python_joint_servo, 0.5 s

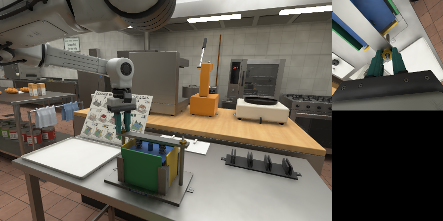R joints -106 81 107 124 -73 -81 -81, 557 219 183, 0 0 -100, -87 50 0, 24. Torso joints 586. Base. Camera 43 -169 400, 90 37 -22, 39 -92 3
arm.servo_j([-1.850, 1.419, 1.869, 2.163, -1.278, -1.410, -1.409])
arm.gripper.move(0.024)
torso.move(0.586)
base.move(0.000, 0.000, 0.000)

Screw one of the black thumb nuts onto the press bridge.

arm.servo_j([-1.851, 1.427, 1.856, 2.170, -1.291, -1.418, -1.410])
arm.gripper.move(0.038)
